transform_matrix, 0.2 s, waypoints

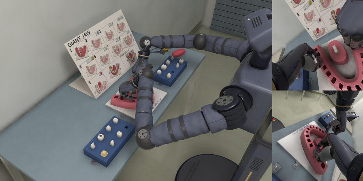R 582 0 76, 0 0 -100, -27 96 0, 4, tips 15 33 124, 16 60 125, 6 44 69, -10 40 61, -21 40 55. L 580 149 77, 0 0 -100, -98 -19 0, 4, tips 15 -32 124, 16 -60 125, 6 -44 70, -9 -40 62, -21 -39 56. Base. Camera 15 943 1020, 40 -62 -68, -84 -55 1
right matrix: -0.964 -0.266 -0.003 0.582 -0.266 0.964 -0.003 0.000 0.003 -0.003 -1.000 0.076; gripper: 0.004; thumb: 0.015 0.033 0.124; index: 0.016 0.060 0.125; middle: 0.006 0.044 0.069; ring: -0.010 0.040 0.061; little: -0.021 0.040 0.055
left matrix: 0.190 -0.982 0.000 0.580 -0.982 -0.190 -0.004 0.149 0.004 0.001 -1.000 0.077; gripper: 0.004; thumb: 0.015 -0.032 0.124; index: 0.016 -0.060 0.125; middle: 0.006 -0.044 0.070; ring: -0.009 -0.040 0.062; little: -0.021 -0.039 0.056
base: 0.000 0.000 0.000

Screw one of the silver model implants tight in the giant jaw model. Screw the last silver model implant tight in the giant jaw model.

right matrix: -0.994 -0.112 0.001 0.582 -0.112 0.994 -0.011 -0.002 0.000 -0.011 -1.000 0.077; gripper: 0.000; thumb: 0.016 0.045 0.119; index: 0.017 0.049 0.121; middle: 0.006 0.044 0.067; ring: -0.010 0.040 0.059; little: -0.021 0.040 0.054
left matrix: 0.034 -0.999 -0.001 0.579 -0.999 -0.034 -0.004 0.149 0.004 0.001 -1.000 0.077; gripper: 0.000; thumb: 0.016 -0.045 0.120; index: 0.018 -0.048 0.121; middle: 0.006 -0.044 0.067; ring: -0.009 -0.040 0.059; little: -0.021 -0.039 0.055
